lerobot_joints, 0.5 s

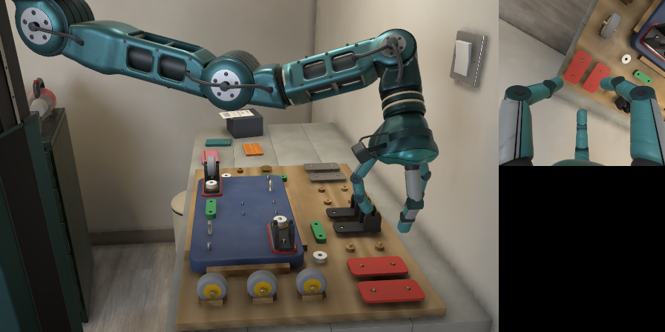R joints 9 69 39 -38 -93 -115, 673 -167 982, 0 0 -100, -15 99 0, 65, tips 0 -41 152, 35 20 152, -35 20 152. Torso joints 623. Base. Camera 497 -789 1323, -8 91 -40, 100 8 -1
{"j1.pos": 9.4, "j2.pos": 68.9, "j3.pos": 38.9, "j4.pos": -37.8, "j5.pos": -92.6, "j6.pos": -114.8, "grip.pos": 44, "thumb_x.pos": 0.0, "thumb_y.pos": -41.1, "thumb_z.pos": 152.4, "index_x.pos": 35.0, "index_y.pos": 20.2, "index_z.pos": 152.0, "middle_x.pos": -35.3, "middle_y.pos": 20.4, "middle_z.pos": 152.3, "t1.pos": 622.5, "forward.pos": 0.0, "left.pos": 0.0, "turn_left.pos": 0.0}

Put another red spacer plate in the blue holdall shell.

{"j1.pos": 9.3, "j2.pos": 69.0, "j3.pos": 39.3, "j4.pos": -37.8, "j5.pos": -93.1, "j6.pos": -115.1, "grip.pos": 44, "thumb_x.pos": 0.0, "thumb_y.pos": -41.2, "thumb_z.pos": 152.3, "index_x.pos": 35.1, "index_y.pos": 20.3, "index_z.pos": 152.0, "middle_x.pos": -35.3, "middle_y.pos": 20.5, "middle_z.pos": 152.2, "t1.pos": 577.8, "forward.pos": 0.0, "left.pos": 0.0, "turn_left.pos": 0.0}
